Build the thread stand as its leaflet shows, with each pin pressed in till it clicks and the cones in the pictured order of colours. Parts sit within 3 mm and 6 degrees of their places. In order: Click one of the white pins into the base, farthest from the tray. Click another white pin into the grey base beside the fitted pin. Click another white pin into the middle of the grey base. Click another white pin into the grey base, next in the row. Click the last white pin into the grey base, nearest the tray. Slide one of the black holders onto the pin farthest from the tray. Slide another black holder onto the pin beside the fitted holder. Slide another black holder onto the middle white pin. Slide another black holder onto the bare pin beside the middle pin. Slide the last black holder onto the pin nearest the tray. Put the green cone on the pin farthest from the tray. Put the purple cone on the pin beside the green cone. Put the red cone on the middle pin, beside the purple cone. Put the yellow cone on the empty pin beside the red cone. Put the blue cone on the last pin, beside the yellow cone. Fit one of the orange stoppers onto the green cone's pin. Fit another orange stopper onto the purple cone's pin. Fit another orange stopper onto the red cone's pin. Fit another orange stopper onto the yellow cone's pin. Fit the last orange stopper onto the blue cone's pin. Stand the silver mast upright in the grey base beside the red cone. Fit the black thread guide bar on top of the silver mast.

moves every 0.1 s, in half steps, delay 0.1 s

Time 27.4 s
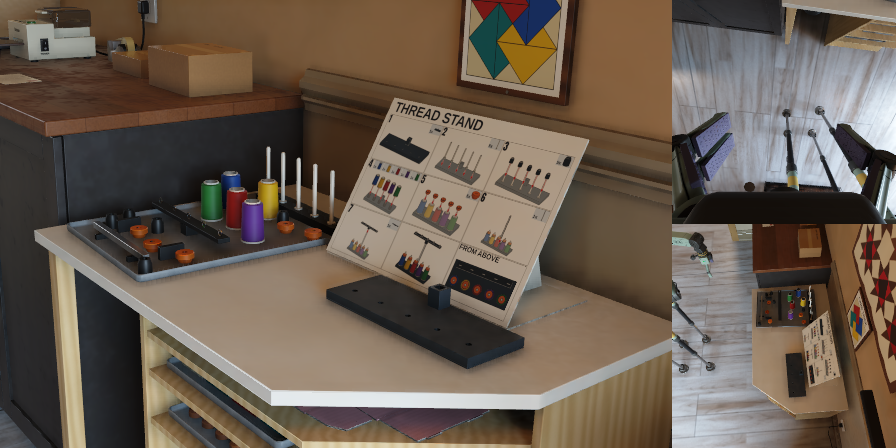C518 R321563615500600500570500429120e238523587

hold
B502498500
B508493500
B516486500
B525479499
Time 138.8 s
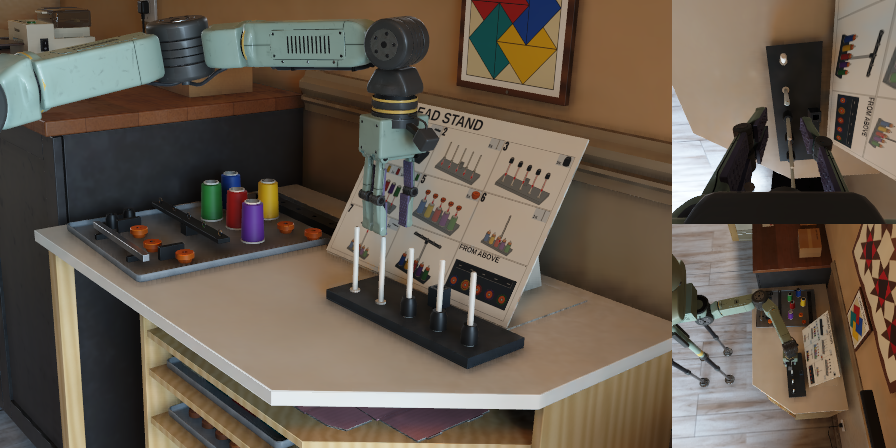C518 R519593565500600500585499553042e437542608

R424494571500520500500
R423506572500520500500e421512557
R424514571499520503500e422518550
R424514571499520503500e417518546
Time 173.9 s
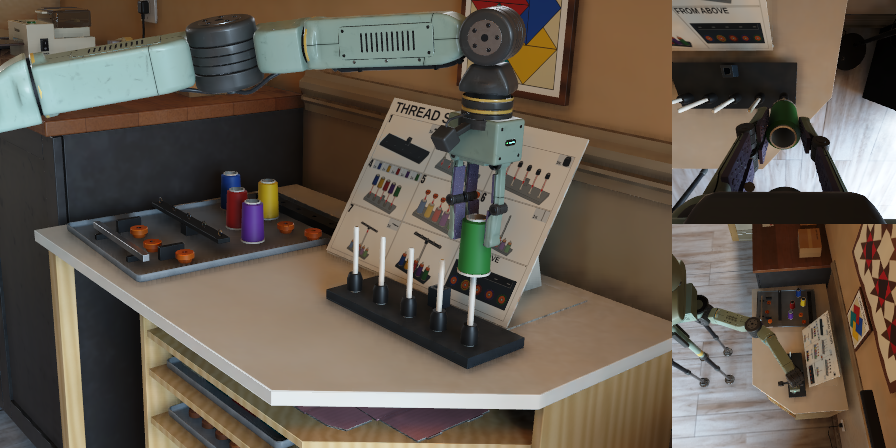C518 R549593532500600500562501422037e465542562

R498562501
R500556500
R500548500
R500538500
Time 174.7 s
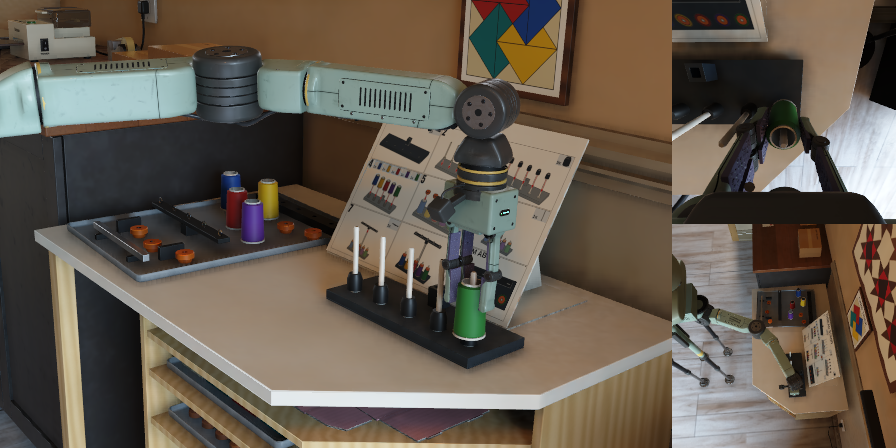C518 R549614532500600500562500422037e465552565

R500512500
hold
hold
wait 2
R500502500500500500517
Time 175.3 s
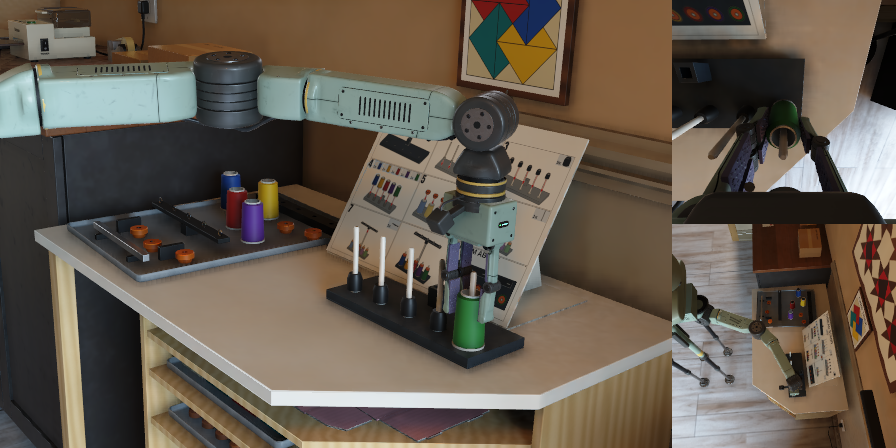C518 R549616532500600500562500422037e465552565

hold
hold
hold
hold
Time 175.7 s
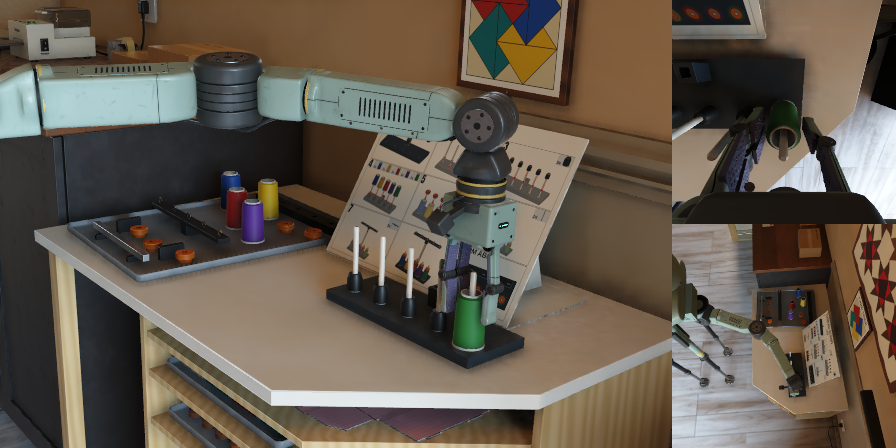C518 R549616532500600500562500422054e465552565

hold
R500486500
R501462502
R498436505
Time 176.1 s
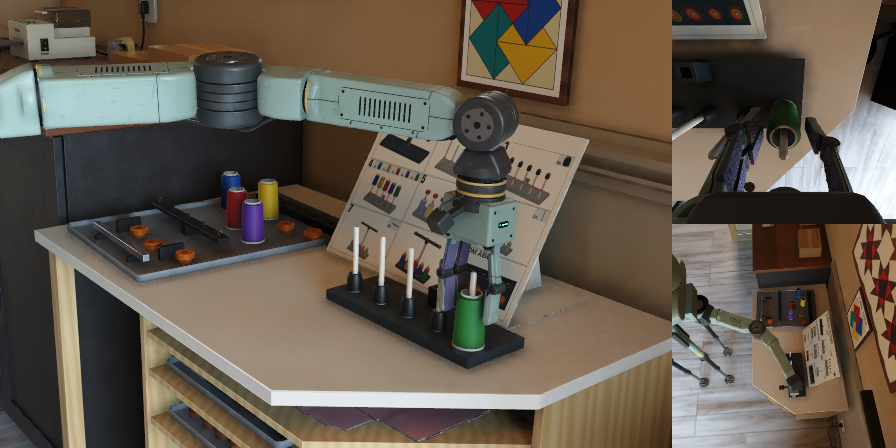C518 R549614532500600500562500422054e465550565

R493414510500498500500
R485402520
R475406533500498500500
R465420549500496500500
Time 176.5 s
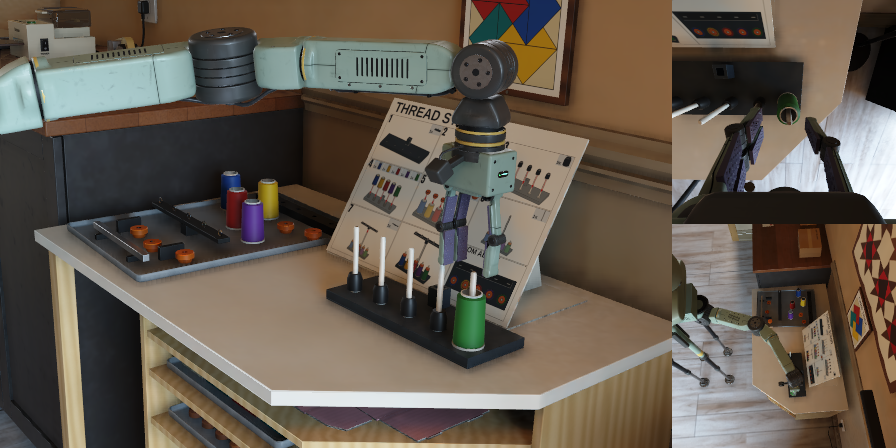C518 R547595535500600500563500422054e462540570

R456440563498494501500
R447462576499494503500
R441484583501494502500
R437500589501494502500
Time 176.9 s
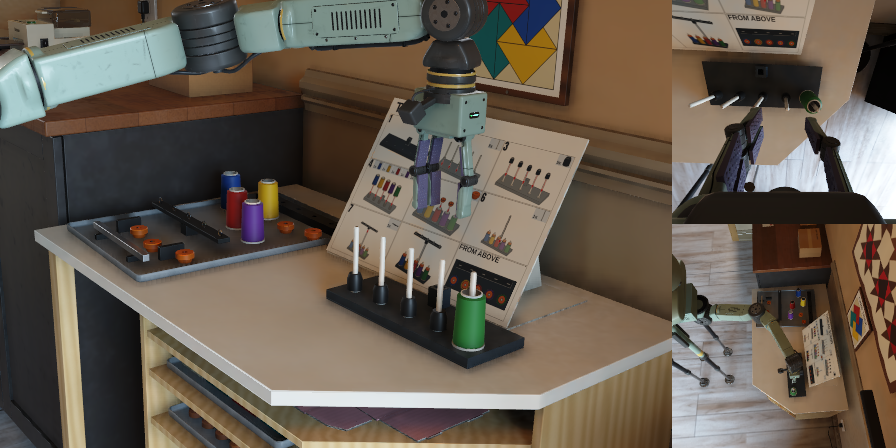C518 R536583549501600500566500425054e452534588

R438510591499494503500
R437516589498494501500
R439518589498494501500
R437516589499494503500
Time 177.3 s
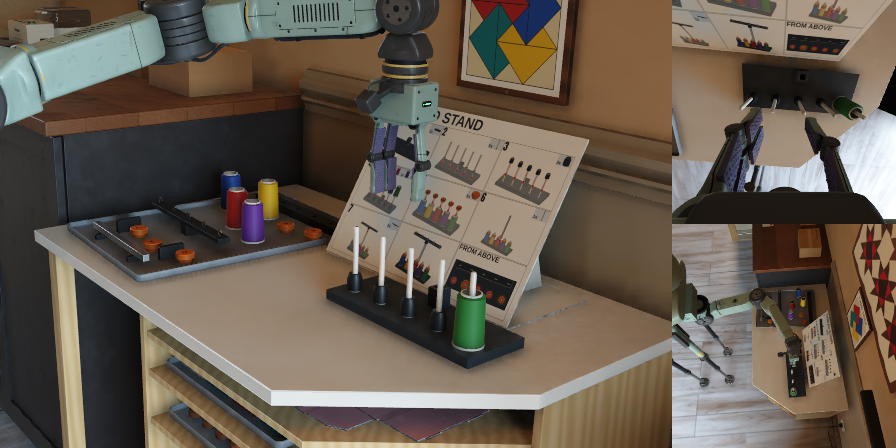C518 R522586569501600500569499428054e437535606

R438516587499494503500
R439516589501494502500
R439516589501494502500
R437516589501494502500
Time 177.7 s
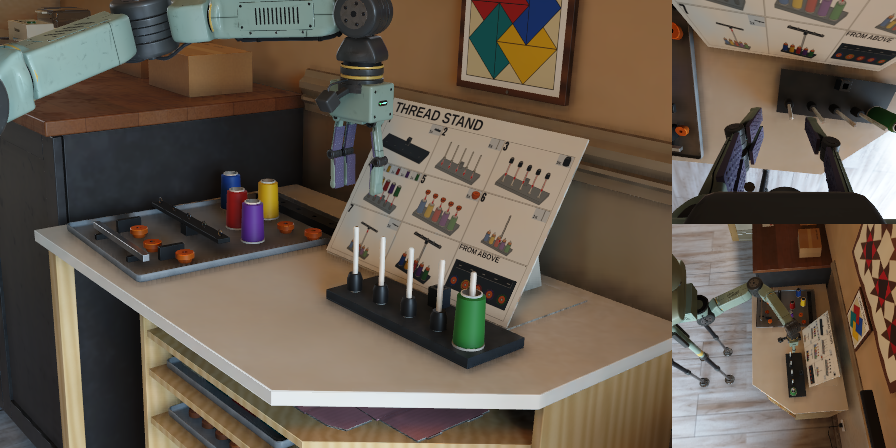C518 R508589589501600500573500431054e421536618

R437516589500494500500
R440514586498494501500
R441514588499494503500
R437516589501494502500
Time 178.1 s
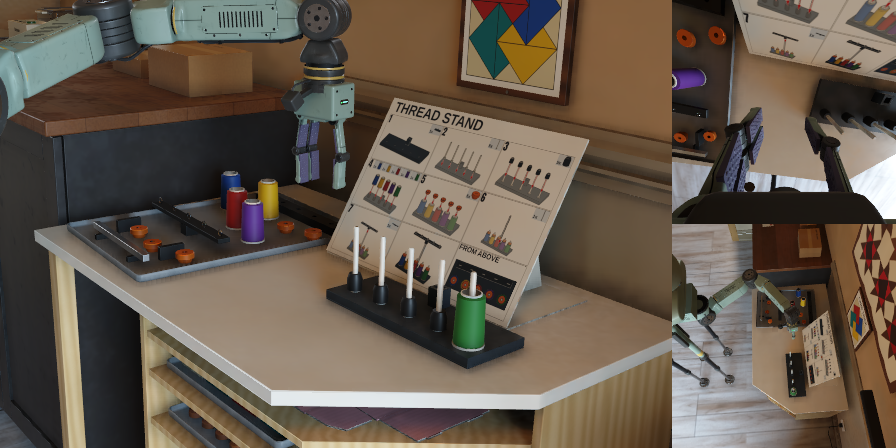C518 R495592608501600499576499435054e404539626

R437516589501494502500
R438514587501494502500
R439514589500494500500
R440518586500496500500
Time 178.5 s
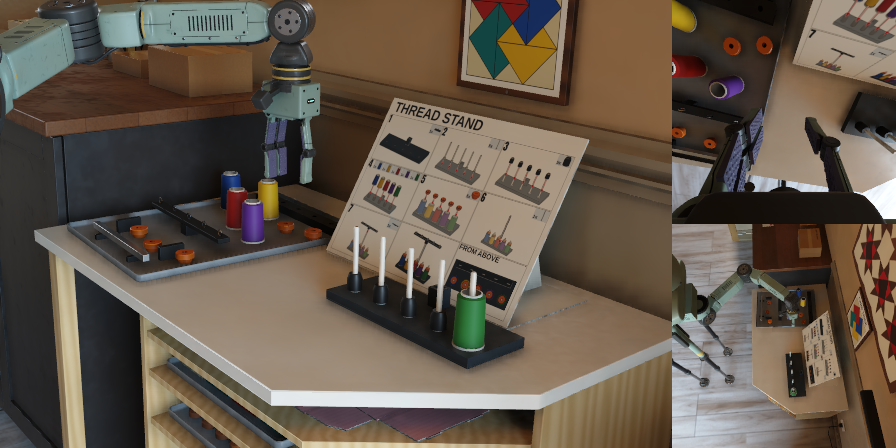C518 R481596628500600500579500438054e389541630

R440522586501496502500
R450530570
R464542551
R478546534
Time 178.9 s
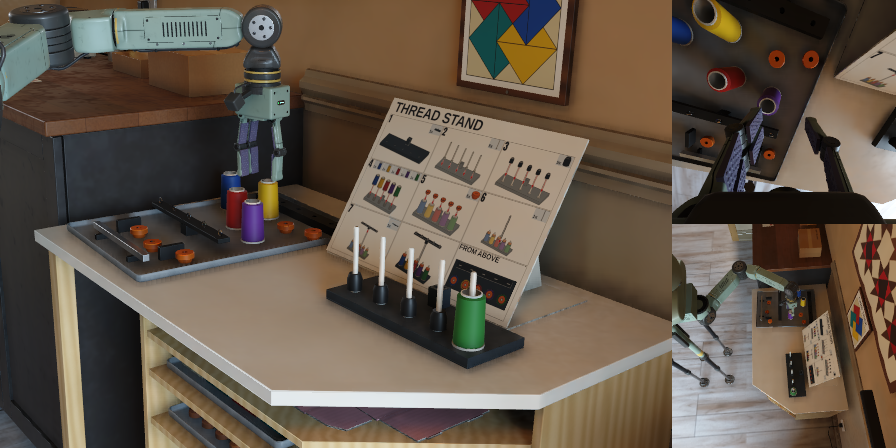C518 R468601645500600500580500440054e379545631

R491540515
R498526501
R501510497
R500502500
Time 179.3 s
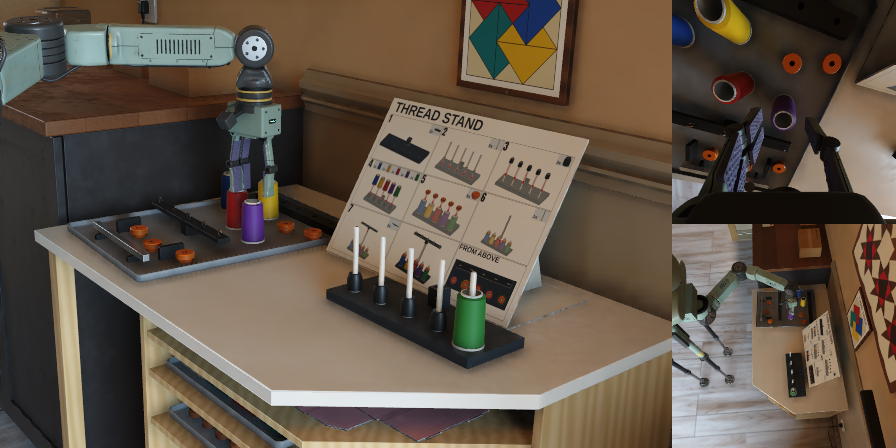C518 R467609647500600500580500440054e378548631

hold
hold
hold
R498514501
R496530500
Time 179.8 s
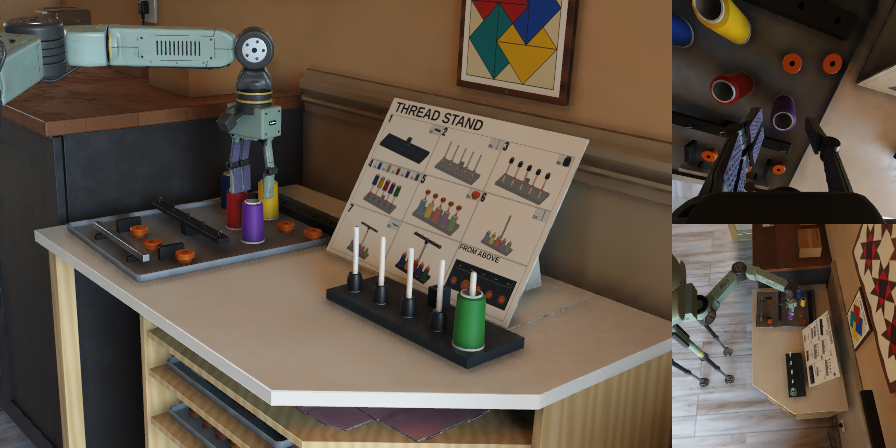C518 R466610648500600500580500440054e378548631

R496540500
R500540500
R500532500
R500524500
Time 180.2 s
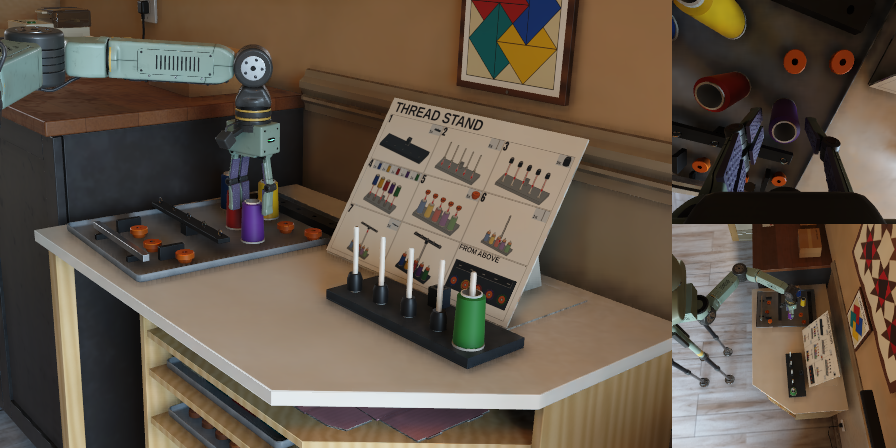C518 R466618647499600500580500440054e377552632

R500512500
hold
hold
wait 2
R500500500500498500460
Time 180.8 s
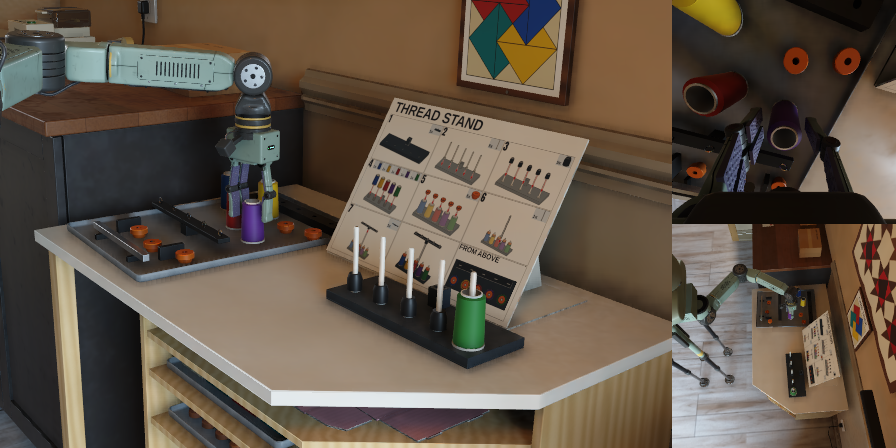C518 R466620647500600500580500440054e377553632

R500500500500498500460
R500500500500500500460
R500500500500502500460
R500500500500500500460
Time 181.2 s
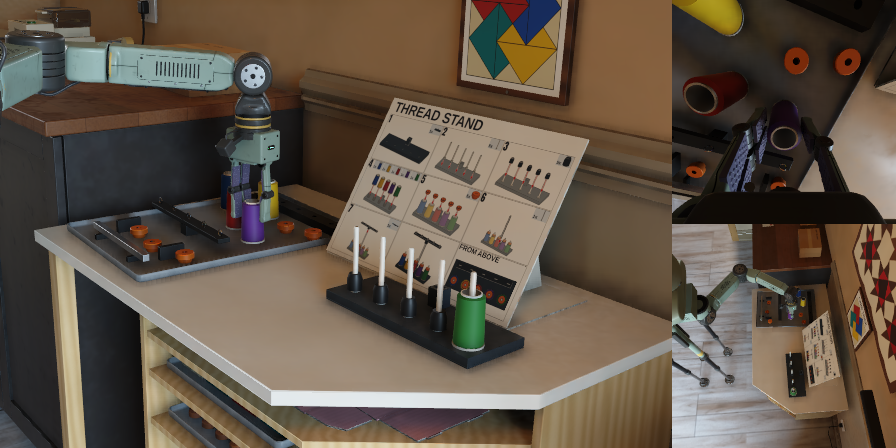C518 R466620647500600500580500440038e377553632

R500500500500500500490
R500500500500500500490
R500500500500500500490
R502488499
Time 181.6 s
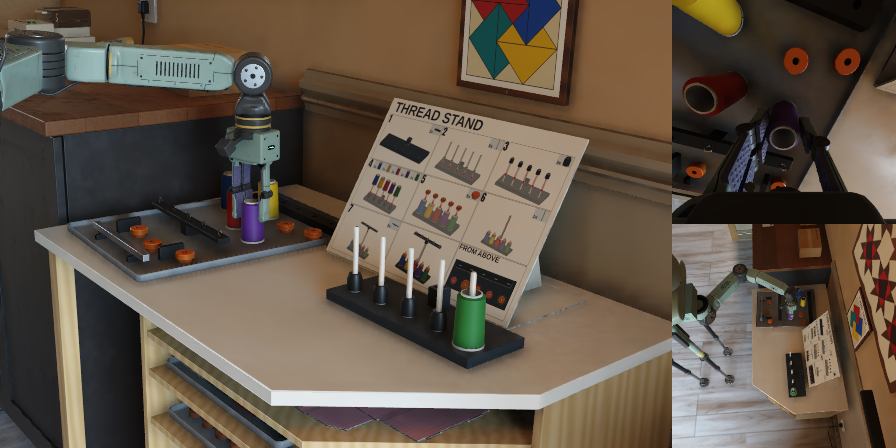C518 R466620647500600500580500441037e377553632

R505466496
R520448480500498500500
R542444457
R560452438500496500500
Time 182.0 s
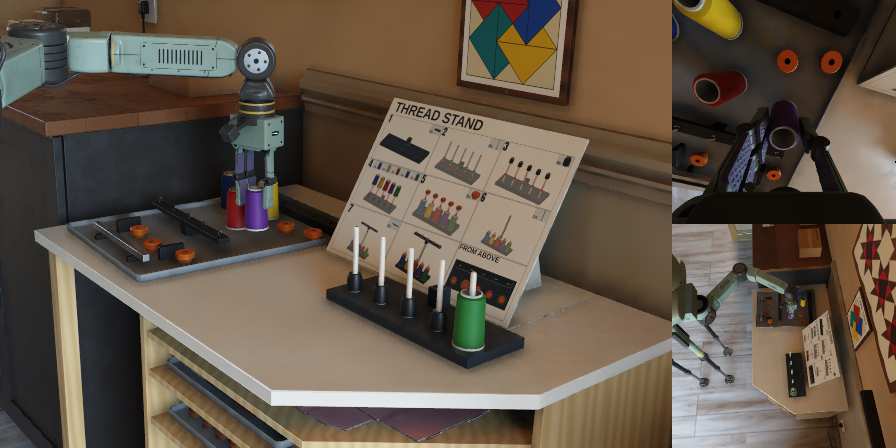C518 R471610643500600500581500441037e381548631

R569462430500492500500
R570470427500490500500
R573472424500488500500
R574472425499488498500
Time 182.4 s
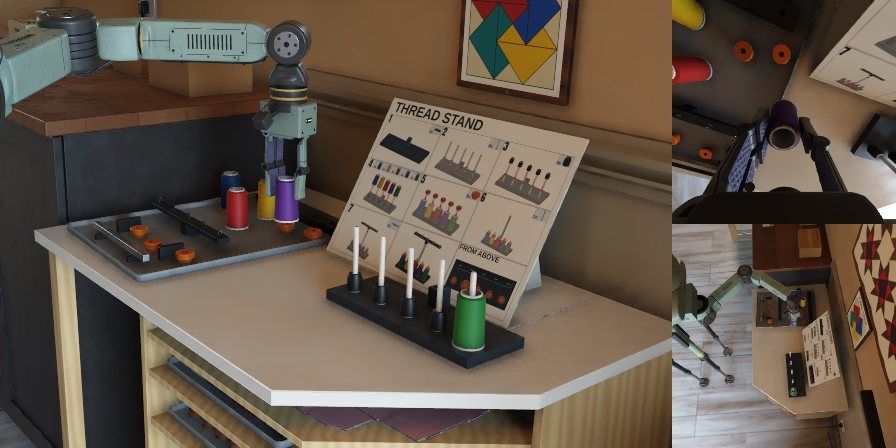C518 R486603627499600500585501447037e396544629

R574472425499488498500
R571472424500488500500
R569472423500488500500
R570470421499488498500
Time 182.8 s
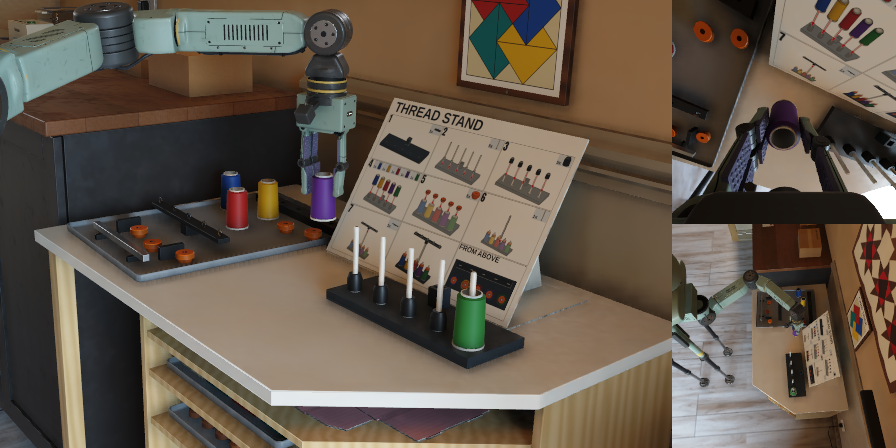C518 R502597610499600500590501456037e413540623

R566470418501488497500
R563472415502488499500
R558472415500488500500
R557472416499490498500
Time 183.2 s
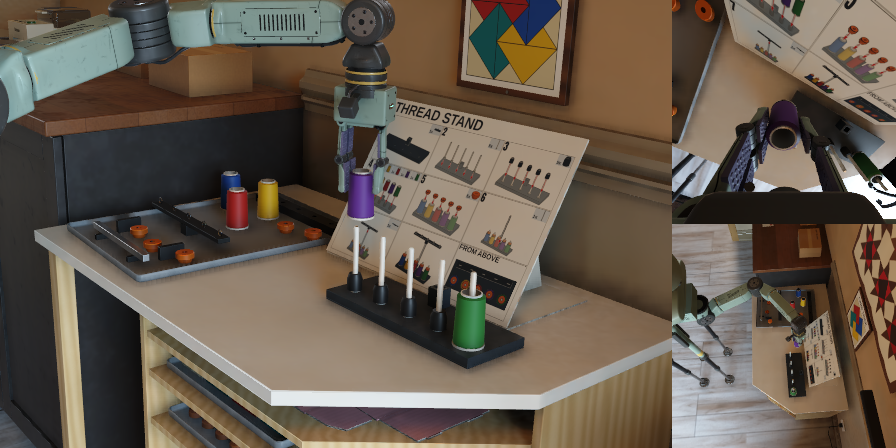C518 R516590592499600500593501464037e429537613

R555472412499490498500
R550472410500488500500
R546474407500488500500
R543472406501488497500
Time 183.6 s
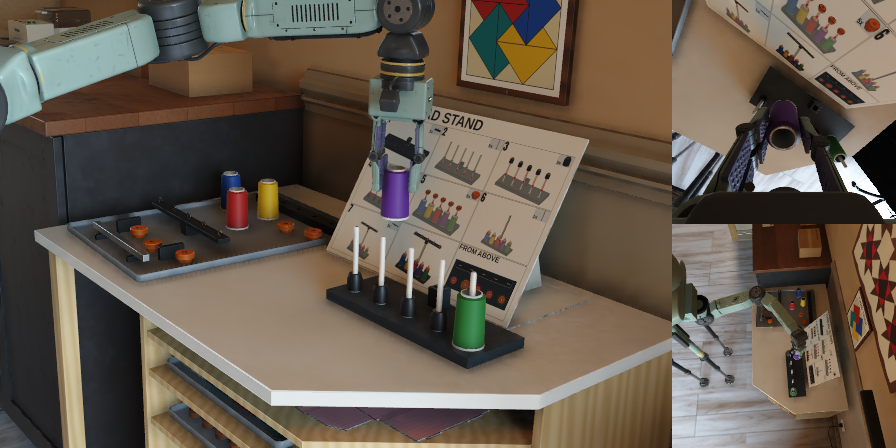C518 R528584572499600500596501473037e443534600

R541472405501490497500
R537476407499492498500
R535486412500494500500
R528502426500496500500
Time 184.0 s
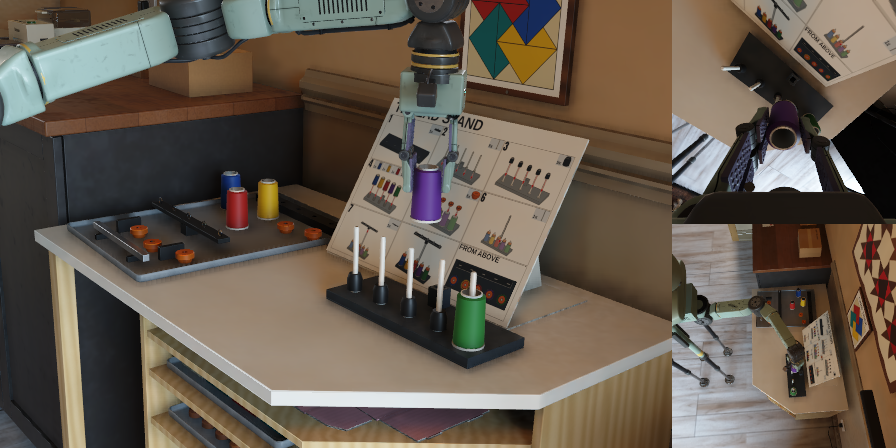C518 R537579551499600500598501479037e454532584

R519524445
R511538471
R507538490
R502526499
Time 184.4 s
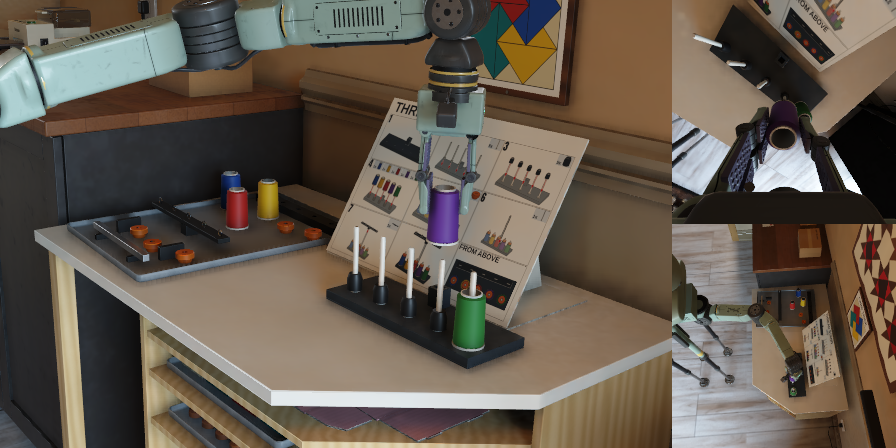C518 R540586544500600500598501480037e457535579

R500510500
R498502501
hold
R500500500
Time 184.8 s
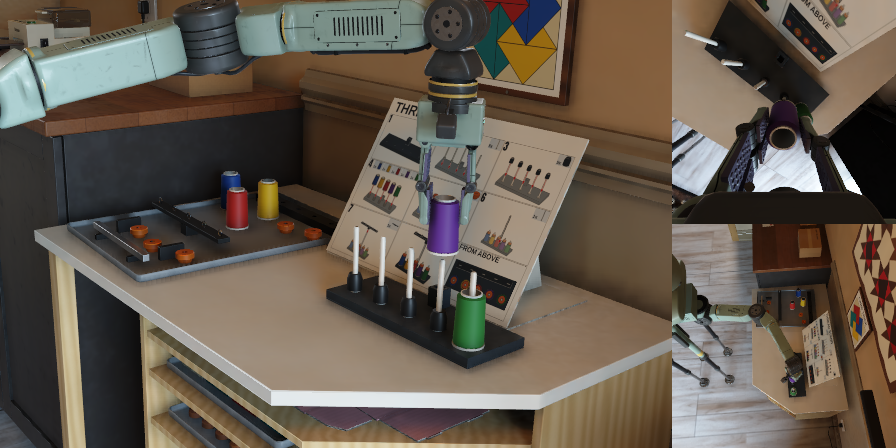C518 R540587544500600500598500480037e457536579

hold
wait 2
R500520500
R500540500
R500558500
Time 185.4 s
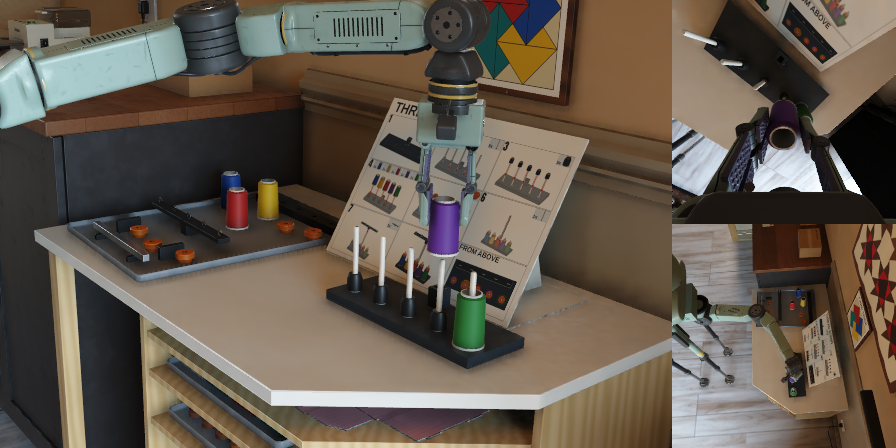C518 R540590543500600500598500480037e458538580

R501564502
R500562500
R500554500
R500546500
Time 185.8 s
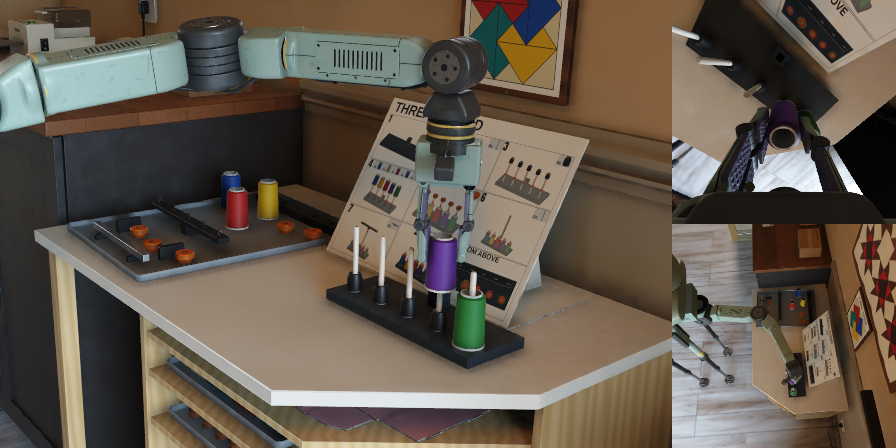C518 R540604544500600500598500480037e458544582

R500540500
R500536500
R500532500
R500528500
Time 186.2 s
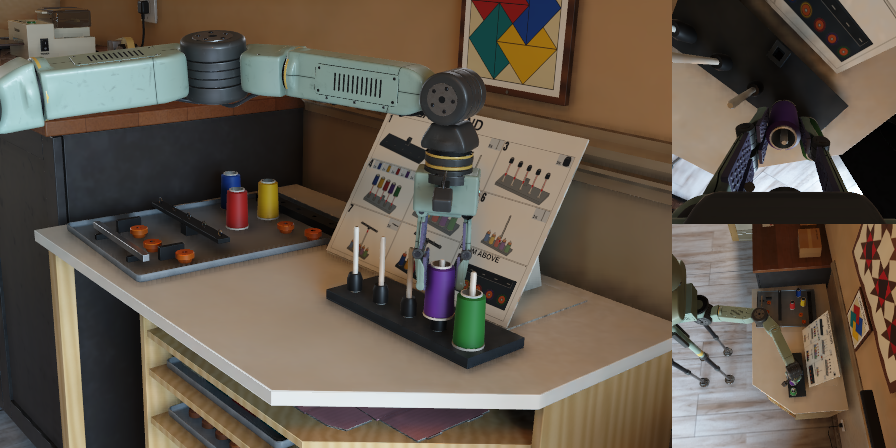C518 R540612544500600500598500480037e458548582

R500524500
R500512500
hold
hold
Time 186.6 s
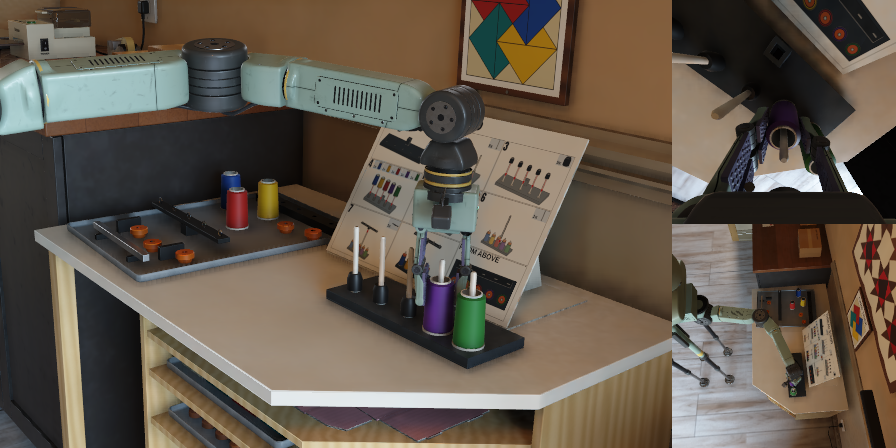C518 R540616544500600500598500480037e458550582

hold
hold
R500502500500500500516
hold
hold
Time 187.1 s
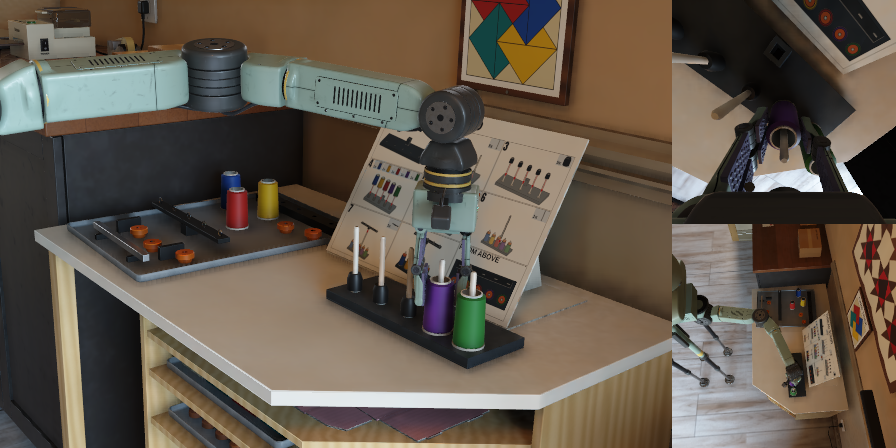C518 R540617544500600500598500480045e458550582

hold
hold
hold
R500486500
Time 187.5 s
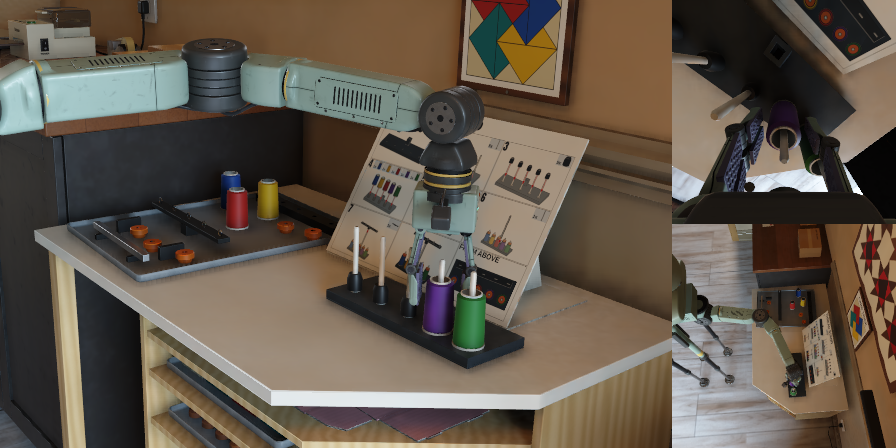C518 R540617544500600500598500480054e458550582

R500464500
R497438503
R493416510
R487406519
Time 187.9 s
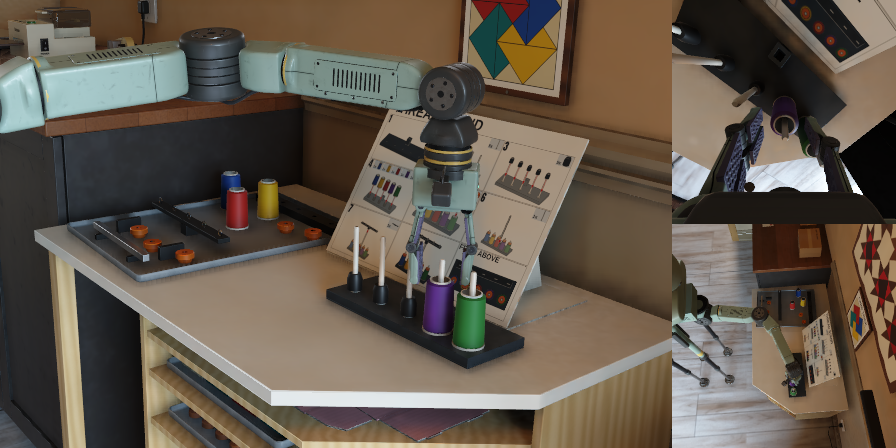C518 R539604544500600500598500480054e457544583

R479408531500502500500
R470420546
R461436564500504500500
R452458574
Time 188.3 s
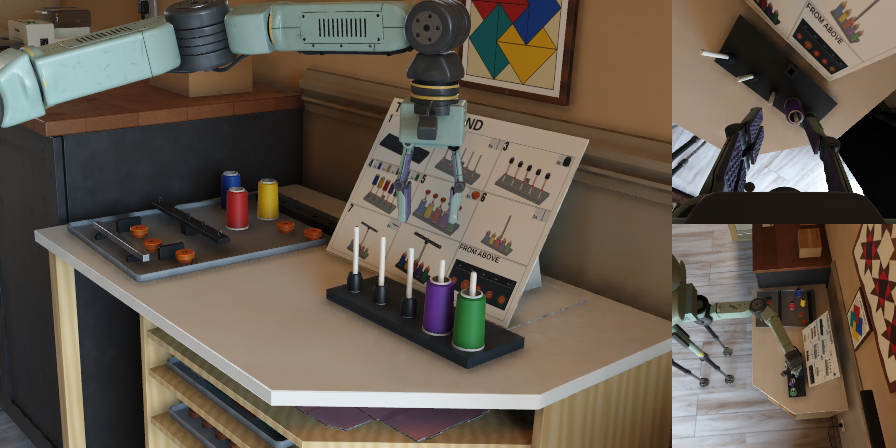C518 R532586554501600500598499478054e450534591

R446480581501504502500
R442496587499504503500
R442508587499504503500
R441514590501504502500
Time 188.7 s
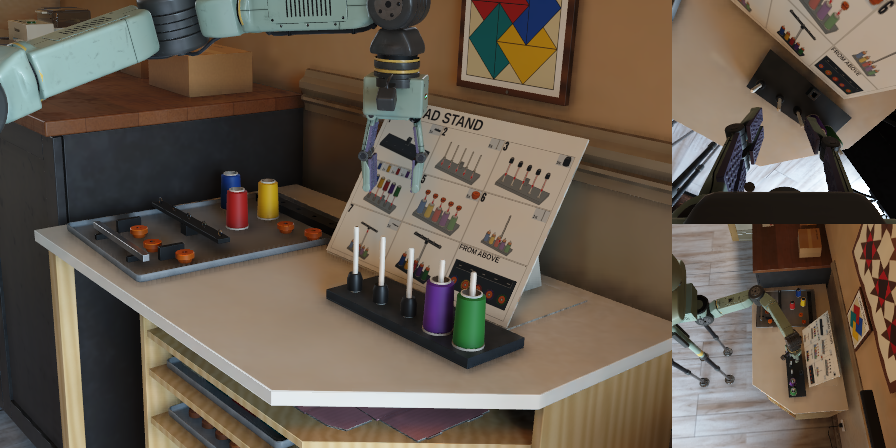C518 R520584573501600500597499475054e436533606

R442516587501504502500
R441514590498504501500
R441514590498504501500
R442514587501504502500
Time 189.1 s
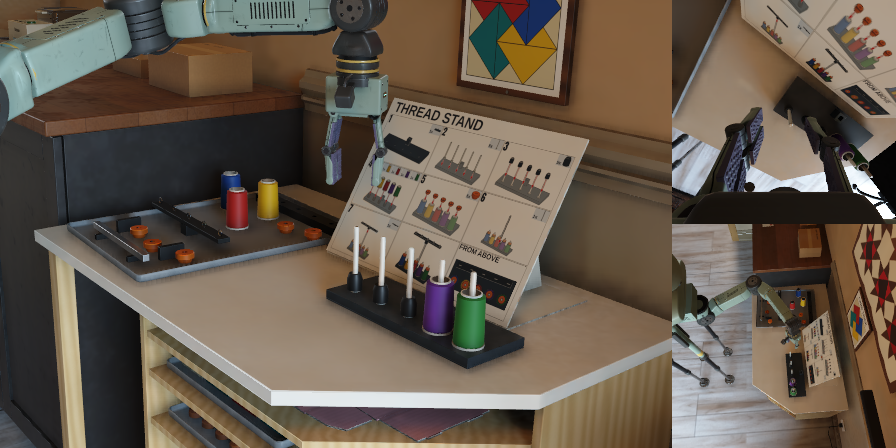C518 R507587593501600500596499472054e420535618

R443512584501504502500
R441514590501504502500
R443514589500504500500
R444514586500504500500
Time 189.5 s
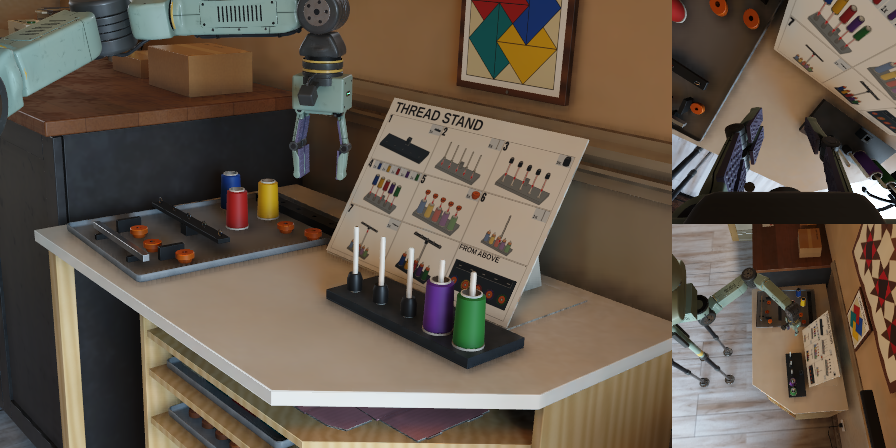C518 R494590612501600500595499469054e404537626

R443512584501504502500
R442512585501504502500
R441514590501504502500
R441514590500504500500
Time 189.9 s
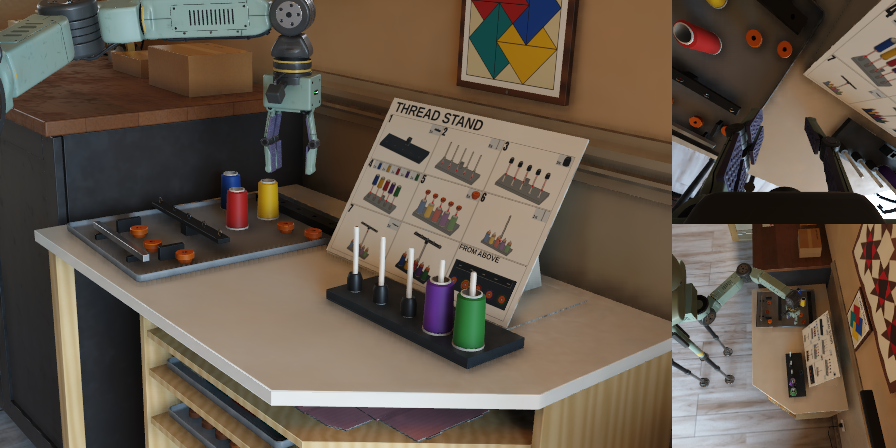C518 R481593631500600500594500466054e391539629

R442514587500504500500
R441514590501504502500
R441514590501504502500
R442516587
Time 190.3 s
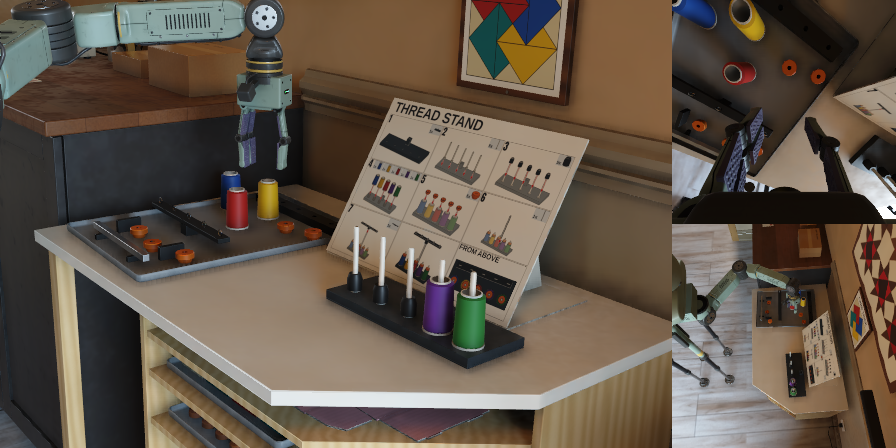C518 R468596651500600500593500463054e380542631

R443522584502502499500
R453532571
R466542550
R481544530
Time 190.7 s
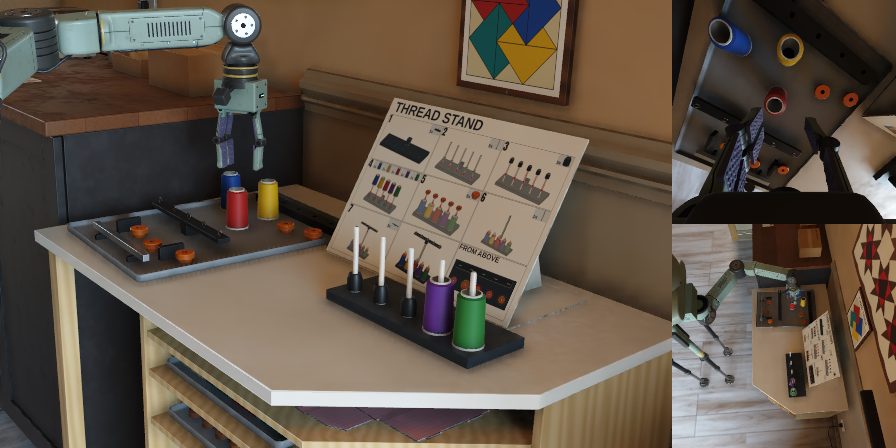C518 R458603666500600500592500462054e374546631

R492538512
R499526503
hold
hold
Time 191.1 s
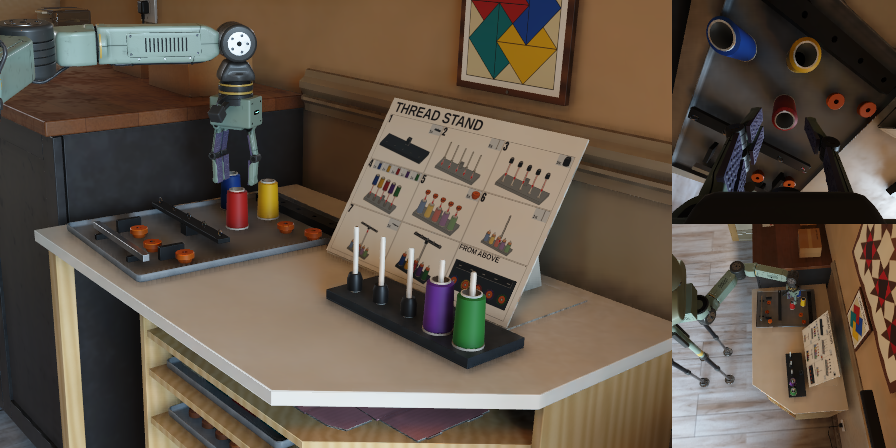C518 R457609668500600500592500462054e374549631

hold
hold
hold
R500516500
R500530500
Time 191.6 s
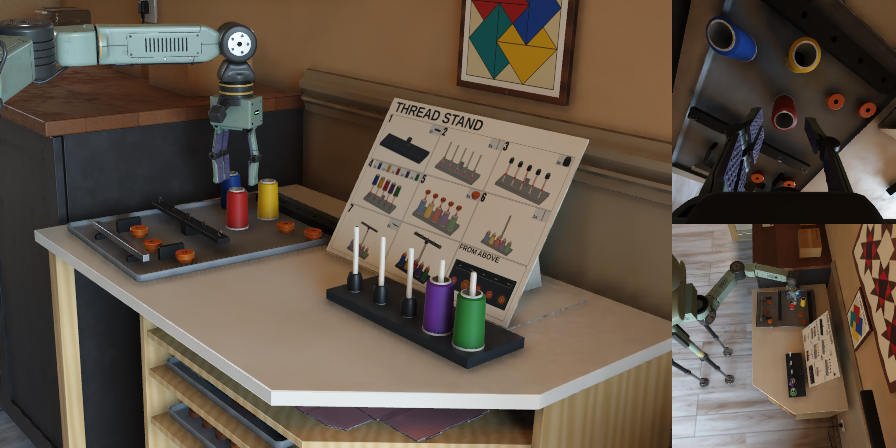C518 R457610668500600501592500462054e374549631

R499538498
R502538499
R500532500
R500524500
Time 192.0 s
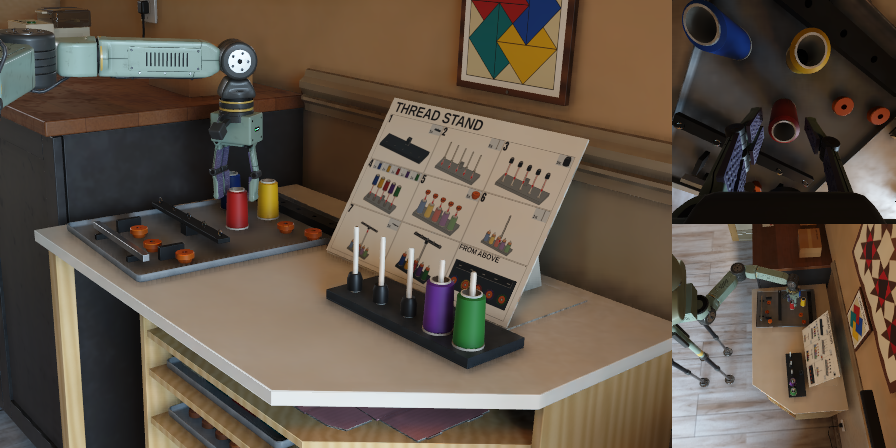C518 R457618667500600500592500462054e374553632

R500512500
hold
R500500500
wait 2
R500500500500500500460
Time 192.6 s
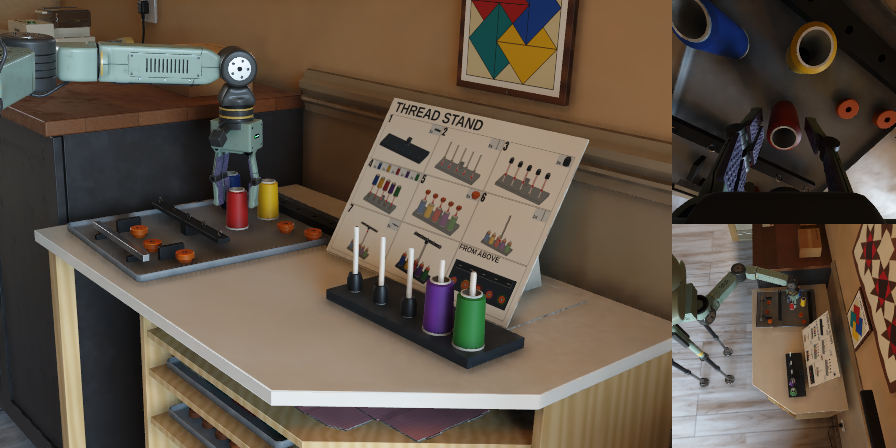C518 R457620667500600501592500462054e374554632

R500500500500500500460
R500500500500500500460
R500500500500500500460
R500500500500500500461
